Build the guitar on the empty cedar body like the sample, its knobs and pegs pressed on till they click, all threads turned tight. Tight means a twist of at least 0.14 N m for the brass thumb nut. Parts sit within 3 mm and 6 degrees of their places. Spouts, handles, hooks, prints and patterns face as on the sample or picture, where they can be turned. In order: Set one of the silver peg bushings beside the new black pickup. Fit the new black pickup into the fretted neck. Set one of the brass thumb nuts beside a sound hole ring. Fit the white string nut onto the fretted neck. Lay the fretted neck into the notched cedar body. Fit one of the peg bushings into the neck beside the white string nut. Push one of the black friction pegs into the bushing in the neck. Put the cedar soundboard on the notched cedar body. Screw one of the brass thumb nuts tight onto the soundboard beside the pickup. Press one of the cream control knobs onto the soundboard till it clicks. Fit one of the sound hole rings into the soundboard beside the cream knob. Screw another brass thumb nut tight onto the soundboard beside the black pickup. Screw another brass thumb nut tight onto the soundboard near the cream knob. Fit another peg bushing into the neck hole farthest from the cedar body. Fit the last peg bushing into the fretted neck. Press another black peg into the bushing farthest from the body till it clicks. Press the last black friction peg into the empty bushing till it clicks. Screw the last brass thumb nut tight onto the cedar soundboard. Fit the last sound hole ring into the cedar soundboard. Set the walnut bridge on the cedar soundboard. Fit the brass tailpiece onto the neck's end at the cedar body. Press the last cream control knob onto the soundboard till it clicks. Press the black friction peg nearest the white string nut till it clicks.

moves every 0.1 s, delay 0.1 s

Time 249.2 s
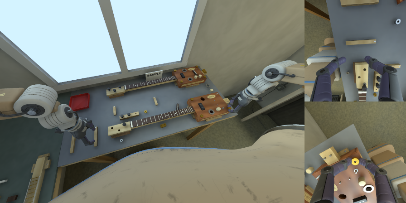C558 R625647331500600500463500407013t500485645i500514646e630543287 L421638286500600500475500597047t500532646i500468646e378542267 E486557

R499498499500559500500
R500498499500560500500
R500498498500560500500
R499498498500560500500
R499498499500560500500
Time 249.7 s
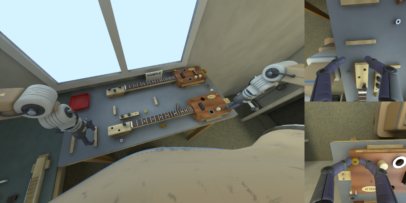C558 R626647331500600500401500490013t500485645i500514646e630544287 L421638286500600500475500597047t500532646i500468646e378542267 E486557

R499498499500561500500e498498505
R499498498500561500500
R499498498500559500500
R499498498500560500500
R499498498500561500500
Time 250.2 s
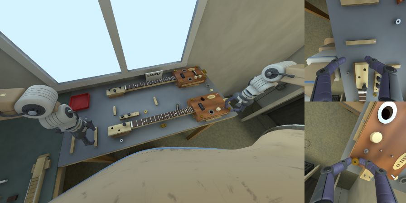C558 R625647331500600500446500584013t500484645i500514646e630544287 L421638286500600500475500597047t500532646i500468646e378542267 E486557

R499498498500560500500
R499498498500561500500
R499498498500561500500
R499498498500558500500
R499498499500548500500
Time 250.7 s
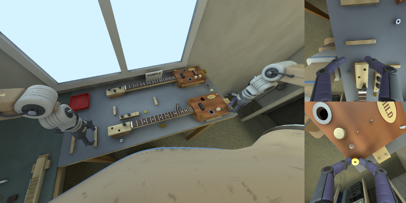C558 R625647331500600500560500580013t500485645i500514646e630546286 L421638285500600500475500597047t500532646i500468646e377542267 E486557

R499498499500535500500t500508497i500487495
R499498498501518500500t500503499i500495499
R499498498501502500500t500499500i500501500
R499498499500488500500t500497500i500503500
R499498499500476500500t500497500
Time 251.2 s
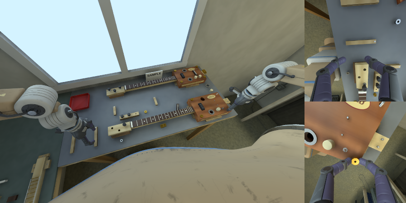C558 R626647331500600500577500564017t500483645i500517647e630546286 L421638286500600500475500597047t500532646i500468646e378542267 E486557

R499498499500460500500
R499498499500447500500i500501500
R499498499500442500500
R500498499500441500500i500502500
R500498498500439500500t500499500e499496503
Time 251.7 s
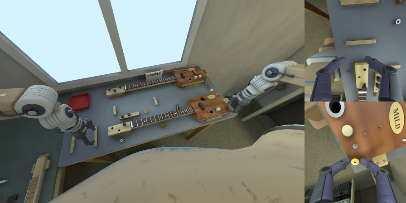C558 R625647331500600500508500600021t500481645i500518646e630546286 L421638286500600500475500597047t500532646i500468646e378542267 E486557

R499498498500439500500
R499498499500440500500i500501500
R499498499500441500500t500499500
R499498499500441500500
R499498498500441500500
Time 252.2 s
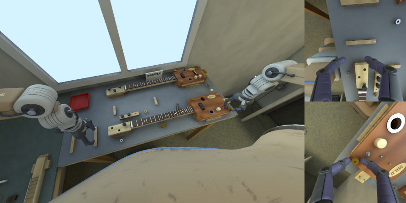C558 R625647331500600500414500552024t500480645i500520646e630544287 L421638286500600500475500597047t500532646i500468646e378542267 E486557

R499498498500439500500
R500498499500440500500
R500499499500440500500
R499499499501439500500
R499498499501441500500e499495504
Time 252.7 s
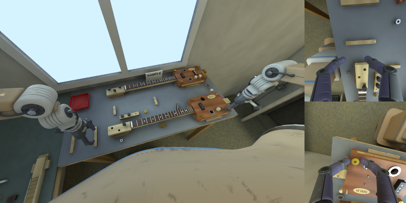C558 R626647331500600500416500446024t500479645i500520646e630544287 L421638286500600500475500597047t500532646i500468646e378542267 E486557

R499498498500440500500
R499498499500439500500
R500498498500440500500
R500498499500440500500
R499498499500440500500
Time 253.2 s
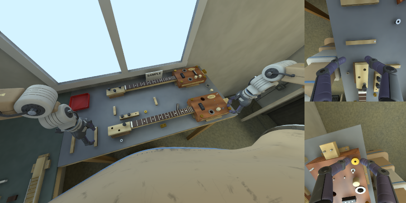C558 R626647331500600500510500401024t500479645i500520646e630543288 L421638286500600500475500597047t500532646i500468646e378542267 E486557

R499498499501441500500
R499498498501440500500
R499498498500440500500
R499498499500441500500t500504500i500495500
R499498499500451500500
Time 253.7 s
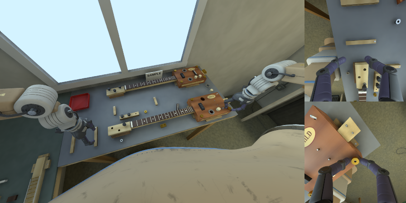C558 R625647331500600500596500473023t500480645i500519646e629542288 L421638286500600500475500597047t500532646i500468646e378542267 E486557

R499498499500465500500
R499498499500481500500t500504500i500495500
R499498499501493500500t500501500i500497499
Rt500505498i500489496
R499499499500500500500t500510496i500482492
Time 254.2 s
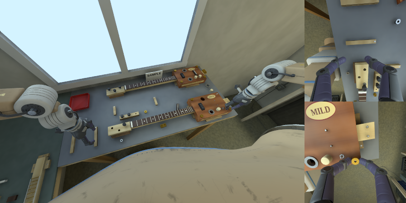C558 R626647331500600500600500506017t500483646i500517647e629542288 L421638286500600500475500597047t500532646i500468646e378542267 E486557

Rt500512495i500480491
R499498499t500512495
R499498499500502500500
R499498499500512500500
R499498499500525500500
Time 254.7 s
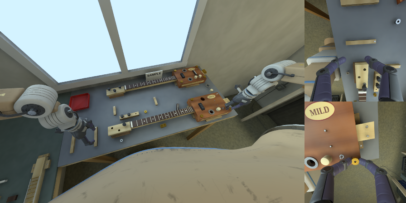C558 R625647331500600499600500499014t500485645i500515646e629543288 L421638286500600500475500597047t500532646i500468646e378542267 E486557

R499498499501541500500e500499502
R499498498500554500500
R499498499500558500500
R499498499500560499500
R499498499500560499500
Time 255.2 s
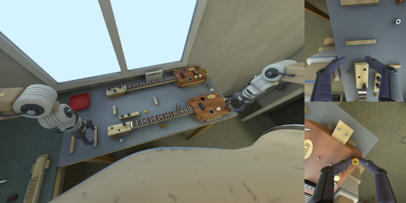C558 R625647331500600500567500425013t500485645i500515646e629542288 L421637286500600500475500597047t500532646i500468646e377542267 E486557

R499498498500560500500
R499498498500559500500
R500498499500561500500
R500498499500561500500
R499498498500559500500e499499502
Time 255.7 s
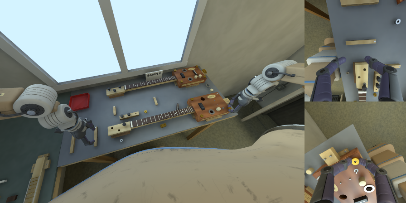C558 R625647331500600500463500407013t500485645i500515646e630543287 L421637286500600500475500597047t500532646i500468646e378542267 E486557

R499498498500560499500
R499498499500560499500
R499498499500560500500
R500498498500559500500
R499498498500560500500
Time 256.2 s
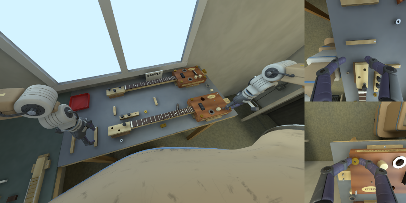C558 R625647331500600500401500490013t500485645i500514646e630544287 L421638286500600500475500597047t500532646i500468646e378542267 E486557

R499498498500561500500
R499498498500561500500
R499498499500561500500
R499498499500561500500
R499498498500561500500
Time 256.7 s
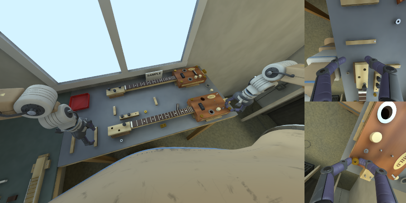C558 R625647331500600500447500585013t500485645i500514646e630545286 L421638286500600500475500597047t500532646i500468646e377542267 E486557

R499498498500560500500e499499503
R499498498500560500500
R499498499500560499500
R499498498500557499500
R499498498501547500500
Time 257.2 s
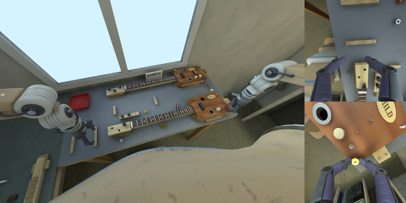C558 R625647331500600499552500585013t500485645i500514646e630545287 L421638286500600500475500597047t500532646i500468646e377542267 E486557

R499498499501534500500t500508497i500486495
R499498499500518500500t500503499i500495499
R499498499500503500500t500499500i500501500
R499498499500489500500t500497500i500503500
R499498499500476500500t500497500
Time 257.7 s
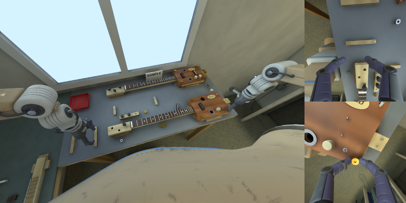C558 R626647331500600500580500560016t500483645i500516646e630546286 L421638286500600500475500597047t500532646i500468646e378542267 E486557

R499498499500460500500
R499498498500448500500t500500499
R499498498500441500500t500501500
R500498499500441500500t500499500i500502500
R500498499500439500500t500498501
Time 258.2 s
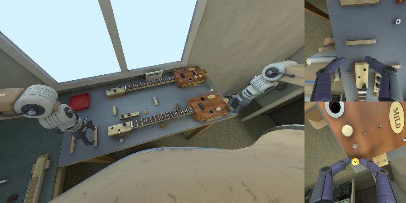C558 R625647331500600500508500600020t500482645i500518646e630546286 L421638286500600500475500597047t500532646i500468646e378542267 E486557

R499498499500439500500i500502500e499496503
R499498498500439500500
R500497499500440500500
R500498498500440500500t500499500
R499499499500440500500
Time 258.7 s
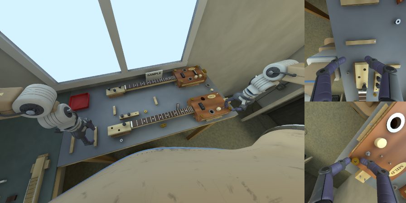C558 R626646331500600500409500542024t500480646i500520646e630544287 L421637286500600500475500597047t500532646i500468646e378541267 E486557

R499498499500440500500
R499498499500439500500
R499498498500440500500
R499498498500440500500
R499498498500439500500e498496504
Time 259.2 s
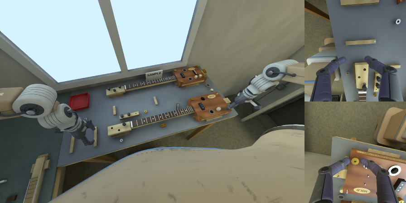C558 R625646331500600500416500446024t500479646i500520646e630544287 L421637286500600500475500597047t500532646i500468646e378541267 E486557

R500499499500440500500
R500498500501440500500
R499498499501439500500
R499498498500440500500
R499498498500441500500
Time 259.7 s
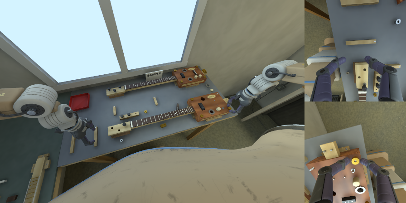C558 R626646331500600500521500402024t500479646i500520646e630543287 L421637286500600500475500597047t500532646i500468646e378542267 E486557

R499498499500440500500
R499498499501440500500
R499498499501440500500
R500499498500442500500t500504500i500496500e498497505
R500499498500451500500
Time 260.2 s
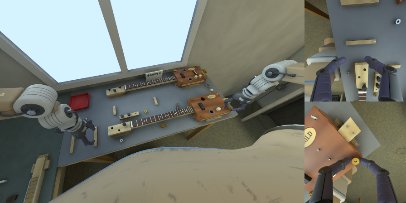C558 R625646331500600500593500463024t500479646i500520646e630542287 L421637286500600500475500597047t500532646i500468646e378542267 E486557

R499498500500465500500t500504500i500496500
R499498499500481500500t500504500i500496500
Rt500501500i500499500
Rt500504498i500491497
Rt500509496i500484493
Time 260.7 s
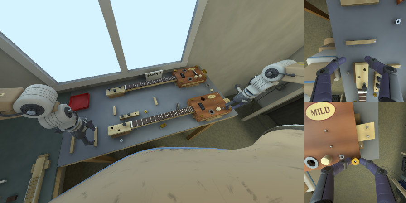C558 R626646331500600500600500505017t500483646i500517647e629542288 L421637286500600500475500597047t500532646i500468646e378542267 E486557

Rt500512495i500480491
Ri500482492
R499497498500502500500t500515494i500478490
R499497498500511500500t500521490i500470484
R499498498500523500500i500469483
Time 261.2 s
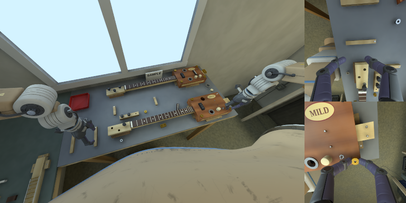C558 R625646331500600500600500502013t500485645i500515646e629542288 L421637286500600500475500597047t500532646i500468646e377542267 E486557

R499498499500537499500t500521490i500468483
R499498499500550499500
R499497499501555500500
R499497499501556500500
R499498499500555500500
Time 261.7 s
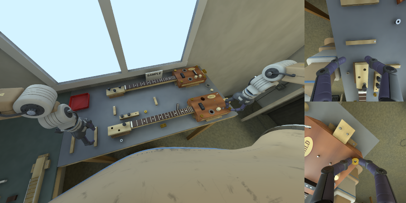C558 R625647331500600500564500424012t500485645i500514646e630543287 L421637286500600500475500597047t500532646i500468646e377542267 E486557

R499498499500554500500
R499498499500546500500
R499498499500536500500
R499497499500532500500e499499503
R499497498500531500500
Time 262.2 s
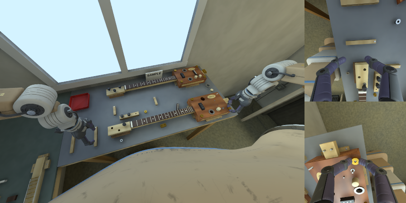C558 R625647331500600500496500400012t500485645i500514646e630543287 L421637286500600500475500597047t500532646i500468646e377542267 E486557

R499498499500530500500
R499498498500530500500
R499497498500531500500
R499498498500531500500
R499498499500531499500
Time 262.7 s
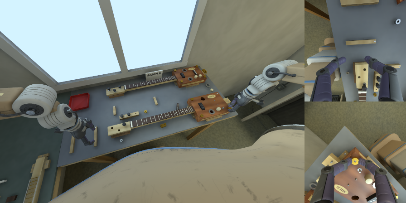C558 R625646330499600500438500422012t500485645i500514646e630543287 L421637286500600500475500597047t500532646i500468646e377541267 E486557

R499498499500530499500
R499498498500530500500
R500498498500531500500
R500498498500531500500
R499498498500531500500
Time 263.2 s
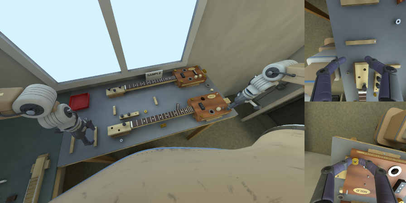C558 R625646331500600500406500467012t500485645i500514646e630544287 L421637286500600500475500597047t500532646i500468646e377541267 E486557

R499498499500531500500
R499498499500531500500
R499497498500530500500e499499502
R499498498500530500500
R499498499500530500500
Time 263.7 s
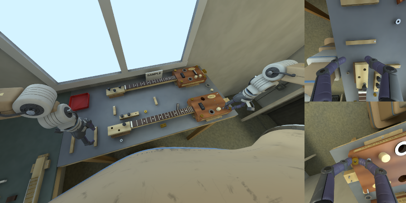C558 R625646330500600500401500517012t500485645i500514646e630544287 L421637285500600500475500597047t500532646i500468646e377542267 E486557

R499497499500531500500
R499498498501531500500
R499498498501531500500
R499498498500531500500
R499498499500531500500
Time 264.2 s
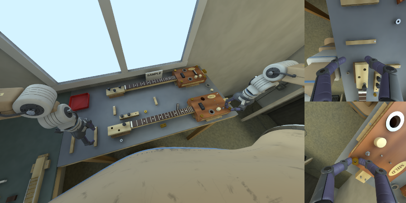C558 R625646331500600500430500571012t500485645i500514646e630544286 L421637285500600500475500597047t500532646i500468646e377542267 E486557

R499498499500531500500
R499498499500531500500
R499498499500530500500
R500498498500531500500
R500498498500532500500
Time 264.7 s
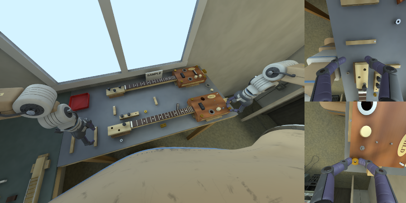C558 R625646331500600500479500598012t500485645i500514646e630545286 L421637286500600500475500597047t500532646i500468646e377542267 E486557

R500498498500530500500e499498502
R499498498500522499500
R499498499500515499500
R499498498500497500500
hold
